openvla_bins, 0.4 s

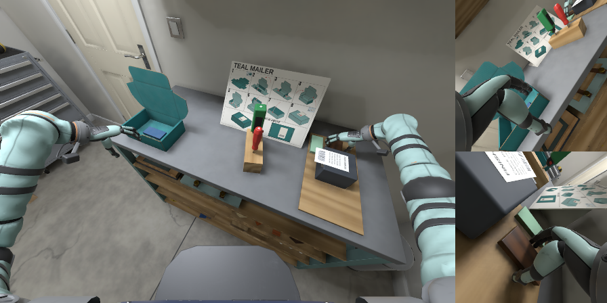R 493 -19 686, 8 51 86, -87 -38 31, 65, tips 13 1 104, 18 78 105, 3 78 105. L -343 -19 520, 11 51 85, -63 70 -34, 73, tips 13 3 104, 17 -81 105, 3 -82 105. Base. Head 0 46. Camera 545, 0 -63 -78

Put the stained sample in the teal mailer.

128 128 128 128 128 128 169 128 133 128 128 124 128 128 124 128 128 128 128 128 128 128 230 128 128 128 128 128 128 128 128 128 128 128 128 128 128
